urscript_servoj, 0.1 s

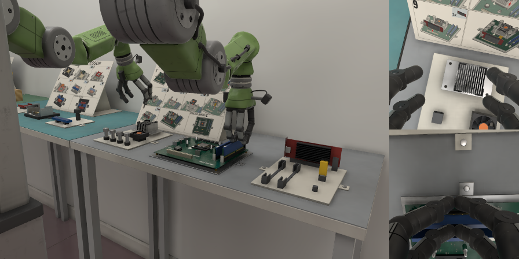R joints -11 0 47 56 131 130 -36, 528 -117 950, 1 -3 -100, -100 0 0, 0, tips 18 -6 146, 18 7 147, -18 7 146, -18 -6 146. L joints 17 -23 78 51 153 97 -126, 565 335 1022, 42 8 -90, 18 -98 0, 70, tips 18 43 147, 18 -43 146, -18 -42 147, -18 43 146. Torso joints 836. Base. Camera -232 -488 1192, 79 56 -25, 58 -82 1
servoj([-0.1927, 0.0079, 0.8183, 0.9774, 2.2944, 2.2659, -0.6355]) # right
rq_move(255) # right
set_thumb([0.018, -0.006, 0.146]) # right
set_index([0.018, 0.007, 0.147]) # right
set_middle([-0.018, 0.007, 0.146]) # right
set_ring([-0.018, -0.006, 0.146]) # right
servoj([0.3007, -0.4032, 1.3630, 0.8906, 2.6783, 1.6911, -2.2065]) # left
rq_move(114) # left
set_thumb([0.018, 0.043, 0.147]) # left
set_index([0.018, -0.043, 0.146]) # left
set_middle([-0.018, -0.042, 0.147]) # left
set_ring([-0.018, 0.043, 0.146]) # left
set_torso([0.836])
set_base([0.000, 0.000, 0.0000])

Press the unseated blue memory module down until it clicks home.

servoj([-0.1906, 0.0289, 0.7722, 0.9661, 2.3229, 2.2157, -0.6080]) # right
set_thumb([0.018, -0.003, 0.144]) # right
set_index([0.018, 0.002, 0.145]) # right
set_middle([-0.018, 0.002, 0.145]) # right
set_ring([-0.018, -0.002, 0.144]) # right
servoj([0.2974, -0.3895, 1.3571, 0.8800, 2.6763, 1.6904, -2.2034]) # left
set_index([0.018, -0.042, 0.146]) # left
set_middle([-0.018, -0.043, 0.147]) # left
set_ring([-0.018, 0.042, 0.146]) # left
set_base([0.000, 0.000, 0.0002])
